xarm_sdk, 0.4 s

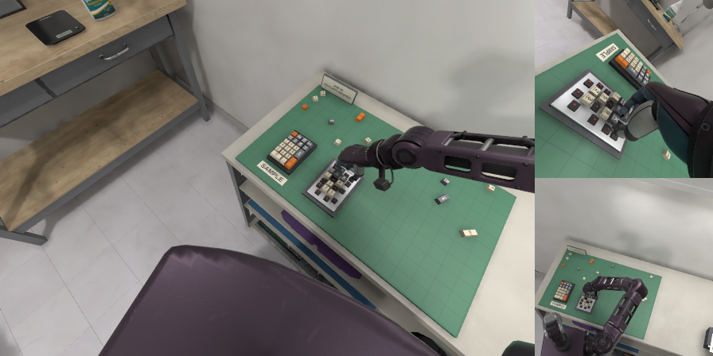R 456 -46 56, -3 -11 -99, 30 95 -12, 12, tips 12 22 104, 13 56 105, 5 36 62, -9 34 55, -18 34 49. Base. Camera 109 25 586, 42 20 -89, 42 -91 0
arm.set_servo_cartesian([456.5, -46.4, 56.4, -173.4, 0.1, 162.4])
arm.set_gripper_position(123)
arm.move_thumb(12.4, 21.8, 104.2)
arm.move_index(12.6, 56.1, 105.4)
arm.move_middle(4.8, 36.1, 61.8)
arm.move_ring(-8.6, 34.0, 55.3)
arm.move_little(-18.5, 34.0, 49.1)
base.move(0.0, 0.0, 0.0)

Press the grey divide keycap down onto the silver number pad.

arm.set_servo_cartesian([455.6, -46.6, 45.7, -173.4, 0.1, 162.4])
arm.set_gripper_position(127)
arm.move_thumb(12.4, 21.6, 103.8)
arm.move_index(12.2, 56.4, 105.8)
arm.move_middle(4.7, 36.2, 62.0)
arm.move_ring(-8.9, 34.1, 54.5)
arm.move_little(-17.6, 33.3, 50.1)
base.move(0.1, 0.0, 0.0)
